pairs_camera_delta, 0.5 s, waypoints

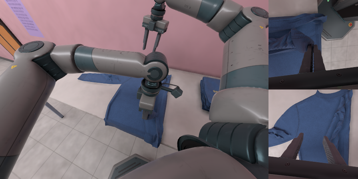R 97 -262 586, -9 59 80, 81 51 -28, 60. L 52 128 433, -3 74 67, -29 63 -72, 4. Base. Head -24 46. Camera 1343, 0 -69 -72

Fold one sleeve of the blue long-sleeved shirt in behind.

R: position x=+0 y=+0 z=+0 rotation rx=+0.1 ry=+0.0 rz=+0.0 | L: position x=-10 y=+76 z=+34 rotation rx=-0.2 ry=+2.5 rz=+2.6 grip=+2 | base forward=+0 left=+0 turn_left=+0.0
